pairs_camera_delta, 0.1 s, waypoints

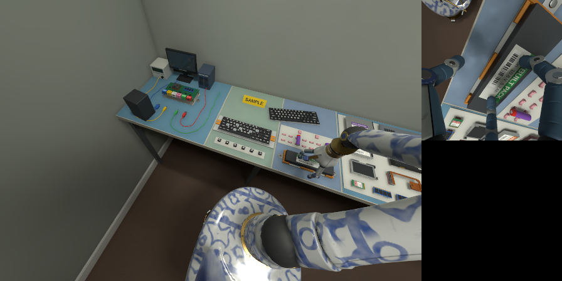R 465 116 694, 2 49 87, 37 -81 46, 92, tips 0 -54 147, 47 27 147, -47 26 147. Camera 690, 0 -53 -85

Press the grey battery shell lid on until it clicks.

position x=+0 y=-4 z=-5 rotation rx=-2.1 ry=-1.1 rz=+0.5 grip=+2 thumb thumb_x=+0 thumb_y=+0 thumb_z=+0 index index_x=+1 index_y=+1 index_z=+3 middle middle_x=+1 middle_y=+4 middle_z=+3
